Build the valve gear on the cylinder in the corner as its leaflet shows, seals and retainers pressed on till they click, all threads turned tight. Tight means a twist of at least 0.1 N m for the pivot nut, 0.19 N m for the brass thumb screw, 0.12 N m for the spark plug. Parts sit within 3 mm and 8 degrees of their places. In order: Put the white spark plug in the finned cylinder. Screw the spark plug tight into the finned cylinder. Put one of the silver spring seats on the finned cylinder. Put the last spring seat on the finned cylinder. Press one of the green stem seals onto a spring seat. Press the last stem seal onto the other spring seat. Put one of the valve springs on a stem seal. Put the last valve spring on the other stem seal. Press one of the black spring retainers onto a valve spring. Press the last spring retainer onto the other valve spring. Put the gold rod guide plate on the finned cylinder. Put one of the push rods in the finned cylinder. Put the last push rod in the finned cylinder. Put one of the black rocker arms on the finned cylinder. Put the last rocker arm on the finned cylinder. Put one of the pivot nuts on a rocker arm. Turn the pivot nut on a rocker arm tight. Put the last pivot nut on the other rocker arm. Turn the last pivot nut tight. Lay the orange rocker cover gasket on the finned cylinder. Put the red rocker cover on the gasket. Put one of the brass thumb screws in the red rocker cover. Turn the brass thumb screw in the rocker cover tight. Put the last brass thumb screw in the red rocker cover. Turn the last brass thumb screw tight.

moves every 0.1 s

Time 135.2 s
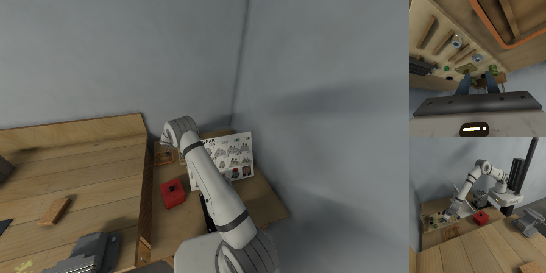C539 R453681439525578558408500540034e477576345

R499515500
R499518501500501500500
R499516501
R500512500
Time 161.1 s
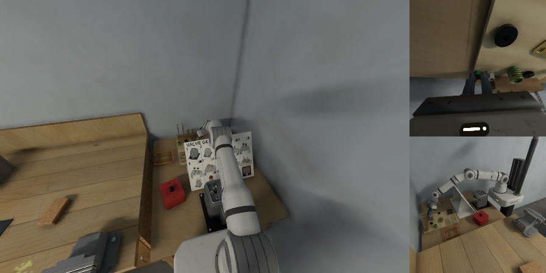C539 R488692477472583548414500450013e515601366

hold
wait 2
R500489500
R500478498
R501465492501495497500
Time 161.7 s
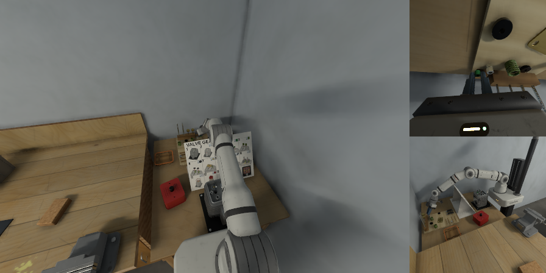C539 R489686476472583548414500449013e515598365

R502459484500489493500
R503450475500481489500
R504447467500475486500
R505445461499472484500
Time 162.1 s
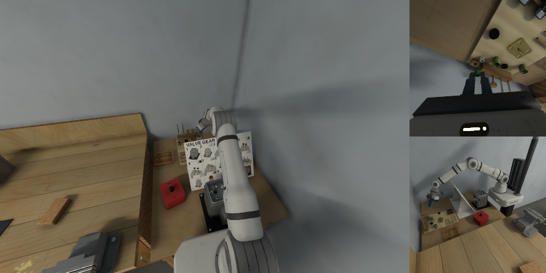C539 R490668467473586543430512430013e516577358

R505447458498470484500
R505449456498469484500
R506451454497467485500
R507453452496466485500
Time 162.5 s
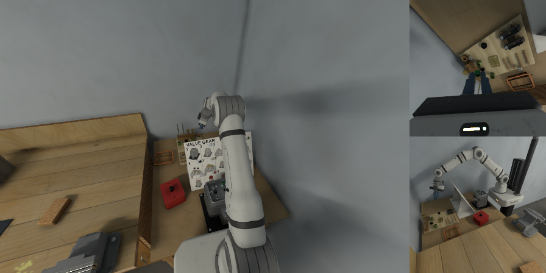C539 R492644447478593528477523405013e516557346

R508456450495464485500
R508460447494463486500
R508463444493462488500
R508468441491461489500
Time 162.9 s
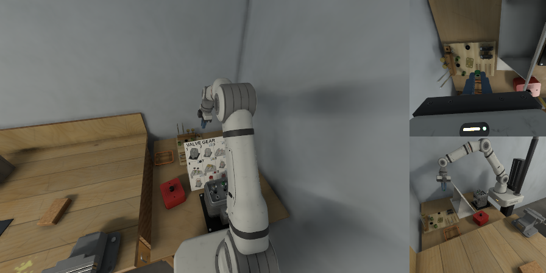C539 R495627424486598510532514407013e517543332

R509473439490461490500
R510479437489460491500
R511485435487460493500
R511492434485461495500
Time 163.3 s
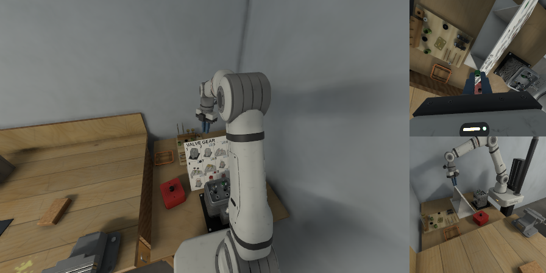C539 R499620401496600492574498433013e517533318

R511498434484463497500
R511504433484465499500
R511510433483466501500
R512516435483468502500
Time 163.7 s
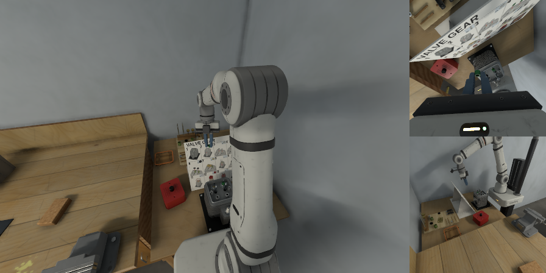C539 R503622370508595469598487487013e517527307

R512522438483471503500
R511527440483474504500
R510530443484476505500
R509530453486481504500
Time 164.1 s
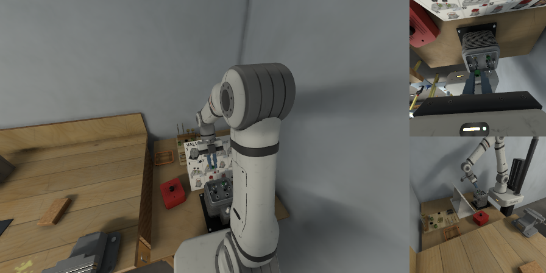C539 R507634346517586453597495525013e516526302

R507528465490487504500
R504524480494493502500
R502520491497497501500
R501512498
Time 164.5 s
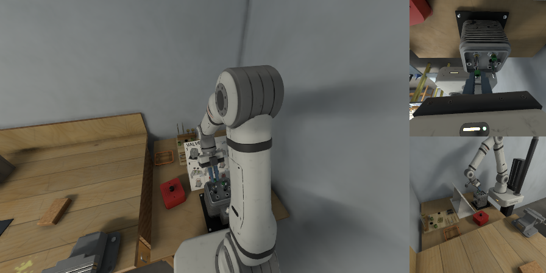C539 R509643338519583447594500534013e515527306

R500504500
hold
hold
R500502500
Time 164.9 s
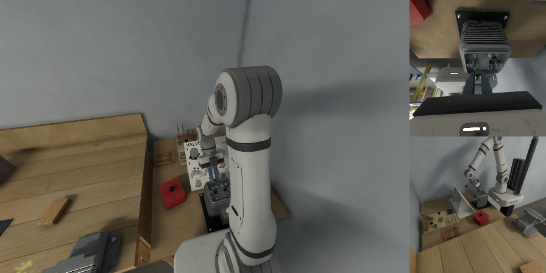C539 R509644338519583447594500534013e515528307

R500505500501500500500
R500507500
R500508500
R500508500
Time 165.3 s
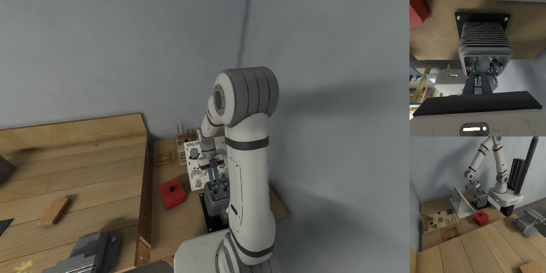C539 R509647338519583448594500534013e514528309

R500507500
hold
hold
hold
R500503500
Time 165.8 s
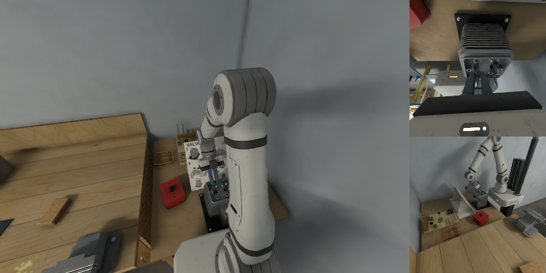C539 R509648338519583448594500534013e514529310

R500506500
R500510500
R500513500
R500514500
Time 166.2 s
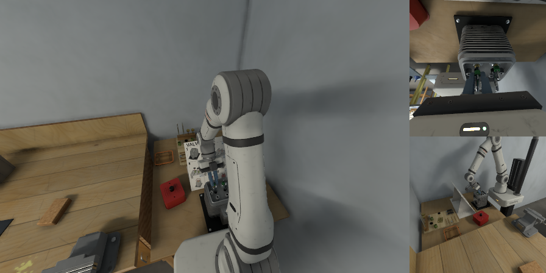C539 R509652338519583448594500534013e513531313

R501514500
R501512500
R500511500
R501511500
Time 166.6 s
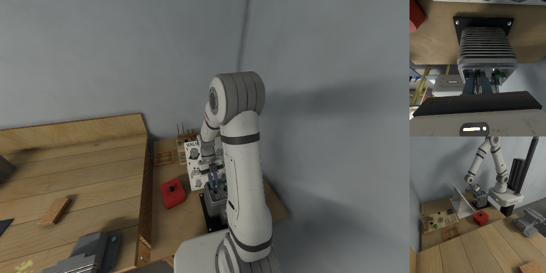C539 R509656339519583447594500534014e512532316

hold
hold
R501505500
R501502500
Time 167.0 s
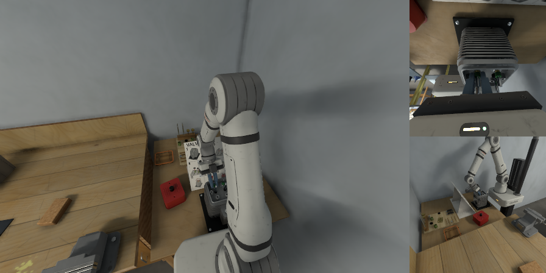C539 R509656339519583448594500534013e512532316

R501500500
R501498500
R501497500
hold
hold
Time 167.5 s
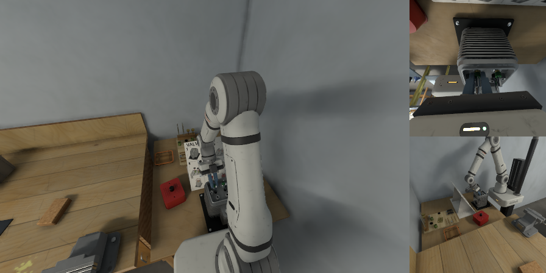C539 R509656338519583448594500534013e513532315

R501497500500500500510
R501497500500500499508
hold
hold
hold
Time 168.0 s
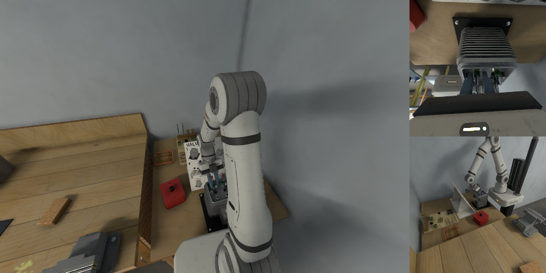C539 R509655338520583448594499534021e512532315

hold
hold
hold
R499490500
R498480500500499501500
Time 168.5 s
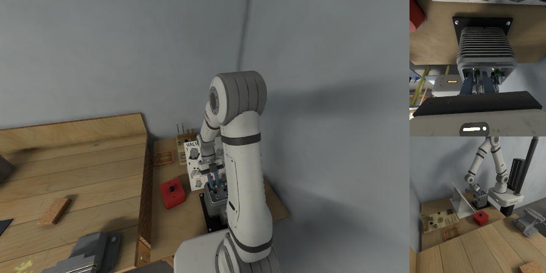C539 R509654338520583448594499534021e513531314

R492470500500496503500
R482468503501491505500
R463474509503482510500
R447484515504473515517
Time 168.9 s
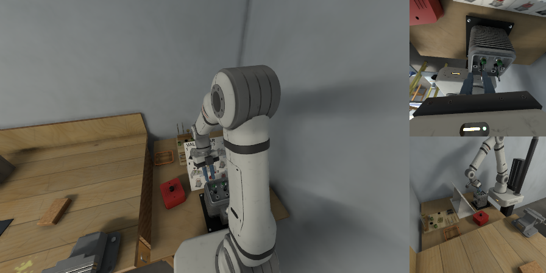C539 R500642340520586453588506547021e512527305

R440492522505467517500
R440498528506463516500
R443503534508461515500
R447507540509461513500
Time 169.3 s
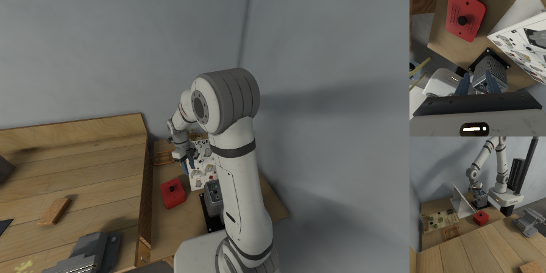C539 R479639349520593469556516581036e503529305

R453511545510460510500
R457515550511460508500
R463517554511461505500
R468519556512463502500
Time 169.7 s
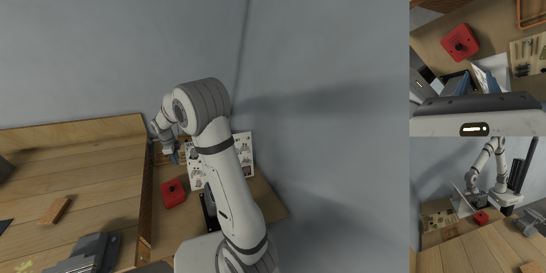C539 R458645372518598496494505600038e493535312

R473520559512465500500
R478521560512466498500
R483523562512469496500
R487524562512471494500
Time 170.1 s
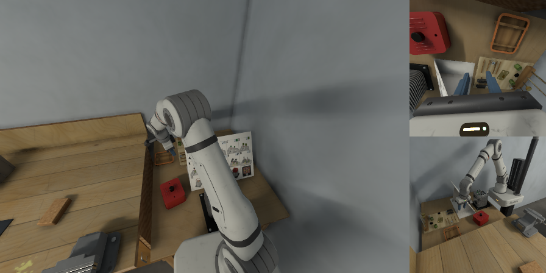C539 R448653397517596520448492585038e485545323

R490524563511473493500
R493524563511475492500
R496525563511477490500
R498526563511478490500
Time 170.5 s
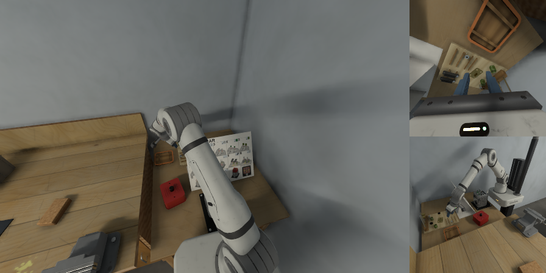C539 R445663423518590540420490559038e479560335

R500527563511480490500
R502526561510483490500
R503525552508487490500
R503523540507490492500
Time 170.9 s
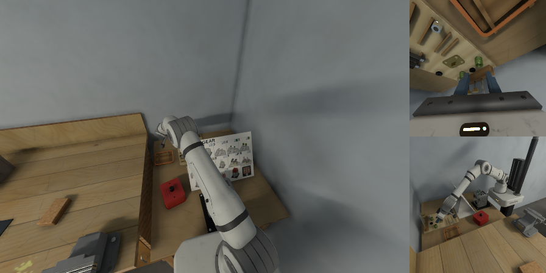C539 R445673447519581555407497536038e477579346

R504521525505494496500
R503518512
R502512504501499499500
hold
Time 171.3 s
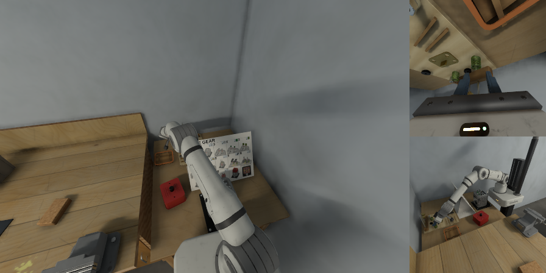C539 R446680454520578560405500531038e477588350

hold
hold
R502507502501501501500
R503514503
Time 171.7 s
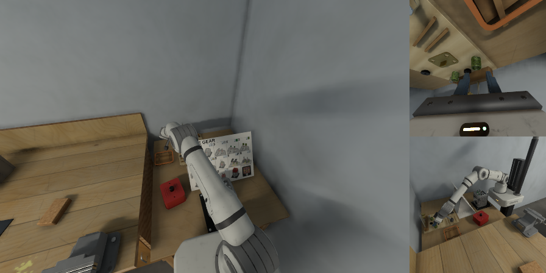C539 R446681454520577560405500531038e477589350

R503516502
R501513501
R500509500
R500506500
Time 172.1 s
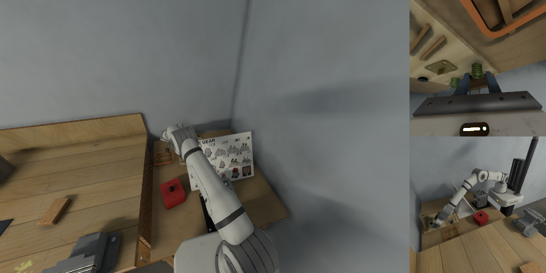C539 R447687455520577560405499532038e477593352

R500503500
hold
hold
R501500499500500500462
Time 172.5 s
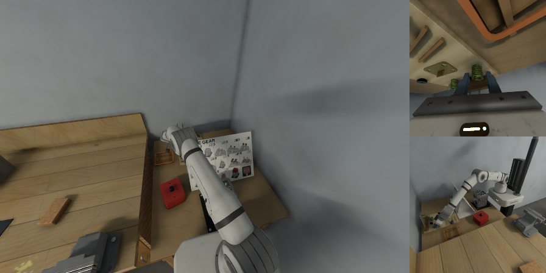C539 R447688455520577560405499532038e476593352

hold
hold
hold
hold
hold
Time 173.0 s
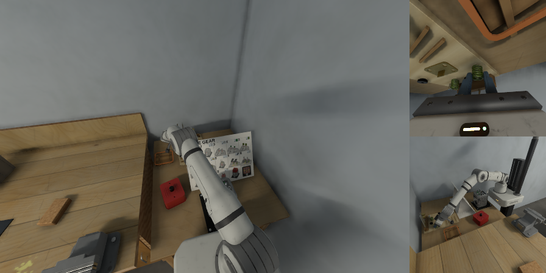C539 R447688455520577560405499532026e476593352

R500490499
R500481496499501501500
R499475482497504502500
R498476467495507503500
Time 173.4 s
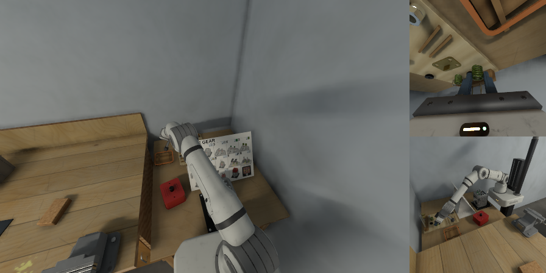C539 R447681450520579558406498535026e477587349

R497475453493510505500
R498474445491513506500
R500474440490515506500
R501475439489517506500
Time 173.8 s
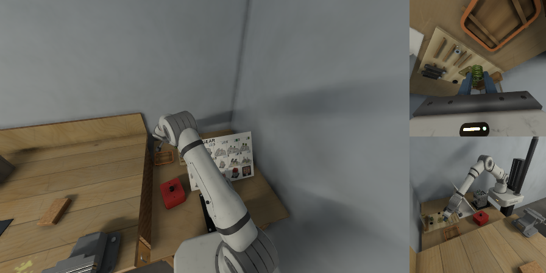C539 R446670427522587544415495552026e477568340

R504476439489519505500
R506476439489520505500
R509476439490521504500
R511476440490523503500
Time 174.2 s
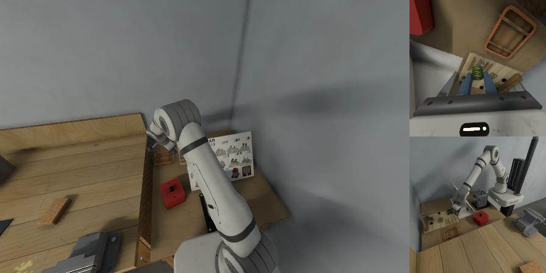C539 R448660402525594525434498575026e480553328

R515476441490525501500
R518476442491527500500
R523477443492528499500
R527477445492529497500
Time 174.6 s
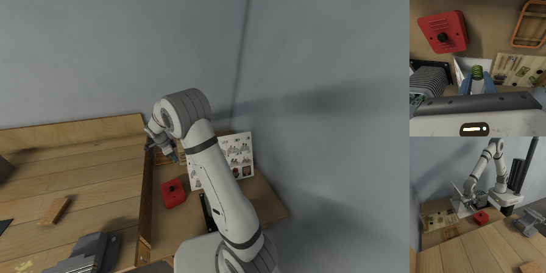C539 R456651378530595503467507594026e486542318

R532478447493531495500
R536479450494532493500
R541480454495532491500
R546481458496532489500
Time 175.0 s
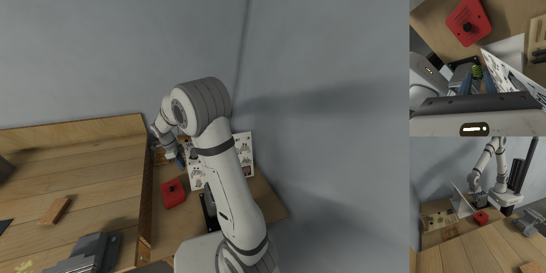C539 R469643359535592484506515599026e494533309

R551483462497532487500
R554485466498531486500
R556487471499530484500
R556491476500527484500
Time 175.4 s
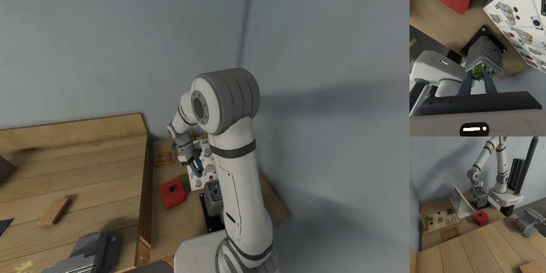C539 R494636344541583463555510583026e504528304

R550496483501522485500
R541501488501517488500
R525508494501510492500
R511513498
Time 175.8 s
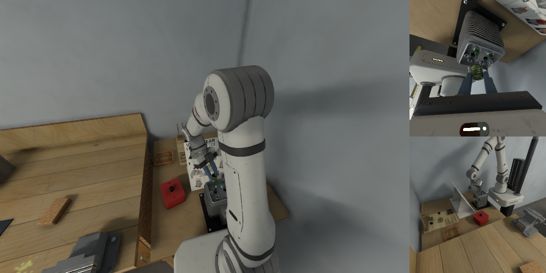C539 R508638339544578455572500570026e509527304

R503510500500501499500
R501504500
hold
hold
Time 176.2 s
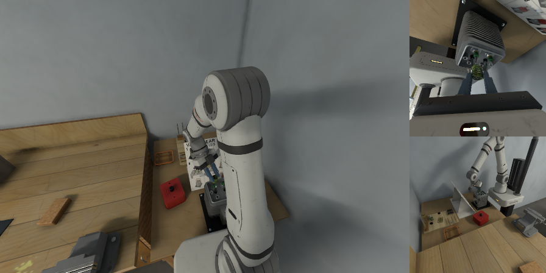C539 R509640339544578455572500569026e509528306

R499502500500500499500
R499506501
R499510501
R499512500
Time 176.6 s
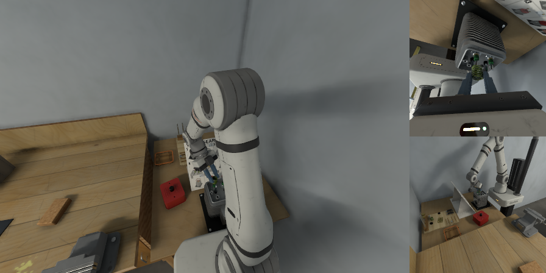C539 R509643339544577455572499569026e508529308

R500516500
R500519500
R500519500
R500516500
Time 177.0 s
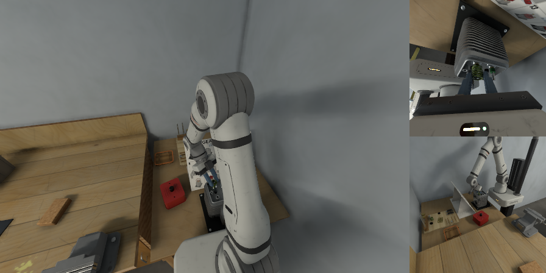C539 R509650339544577455572499569026e506532313

R500511500
R500508500
hold
hold
hold
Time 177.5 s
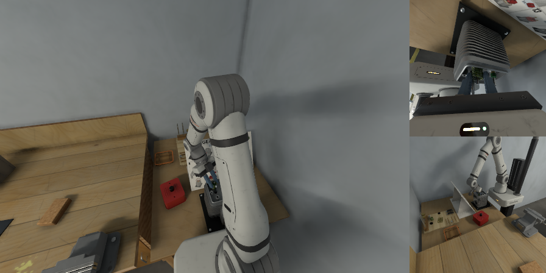C539 R509654339544577455572499569026e505533315

R500500500500501500510
R500500500500501500508
R500500500500500500500
hold
